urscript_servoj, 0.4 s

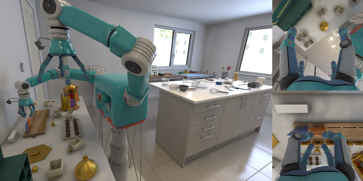R joints 91 54 -95 70 -74 76 -8, 571 -312 122, 0 0 -100, -78 -63 0, 36, tips 0 -25 123, 25 0 123, 0 25 123, -24 0 123. L joints 137 77 -95 88 -50 113 -47, 378 317 483, 0 0 -100, 0 -100 0, 126, tips 0 73 123, 73 0 123, 0 -73 123, -73 0 123. Torso joints 417. Base. Camera 433 845 577, -54 -80 -27, -83 55 4
servoj([1.5941, 0.9505, -1.6496, 1.2250, -1.2881, 1.3305, -0.1341]) # right
rq_move(182) # right
set_thumb([0.000, -0.025, 0.123]) # right
set_index([0.025, 0.000, 0.123]) # right
set_middle([0.000, 0.025, 0.123]) # right
set_ring([-0.024, 0.000, 0.123]) # right
servoj([2.3998, 1.3392, -1.6592, 1.5360, -0.8777, 1.9795, -0.8194]) # left
rq_move(0) # left
set_thumb([0.000, 0.073, 0.123]) # left
set_index([0.073, 0.000, 0.123]) # left
set_middle([0.000, -0.073, 0.123]) # left
set_ring([-0.073, 0.000, 0.123]) # left
set_torso([0.417])
set_base([0.000, 0.000, 0.0000])

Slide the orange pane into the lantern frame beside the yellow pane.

servoj([1.5484, 0.9294, -1.6570, 1.2097, -1.3077, 1.2857, -0.1380]) # right
rq_move(211) # right
set_thumb([0.000, -0.018, 0.123]) # right
set_index([0.018, 0.000, 0.123]) # right
set_middle([0.000, 0.016, 0.123]) # right
set_ring([-0.018, 0.000, 0.123]) # right
set_base([0.000, 0.000, -0.0004])
